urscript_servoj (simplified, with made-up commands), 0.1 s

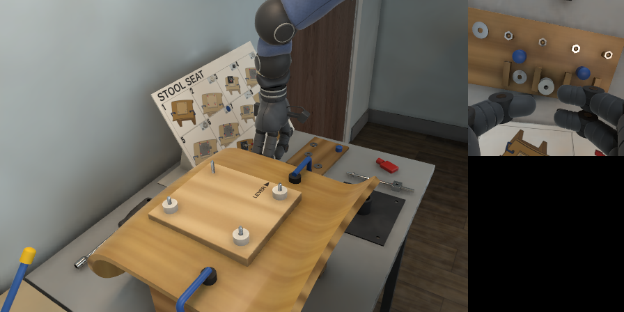R joints 27 121 -64 106 -51 17 47, 293 -896 58, 0 0 -100, 75 66 0, 21, tips 0 -23 159, 15 21 161, -15 20 160. Torso joints 600. Base. Camera 601 -107 625, -21 -81 -54, -95 29 -7
servoj([0.4652, 2.1078, -1.1241, 1.8430, -0.8873, 0.3035, 0.8177])
rq_move(220)
set_thumb([0.000, -0.023, 0.159])
set_index([0.015, 0.021, 0.161])
set_middle([-0.015, 0.020, 0.160])
set_torso([0.600])
set_base([0.000, 0.000, 0.0000])

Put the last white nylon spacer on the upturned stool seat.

servoj([0.4660, 2.0989, -1.1352, 1.8424, -0.8781, 0.2939, 0.8190])
rq_move(219)
set_index([0.015, 0.022, 0.161])
set_base([0.000, 0.000, 0.0002])
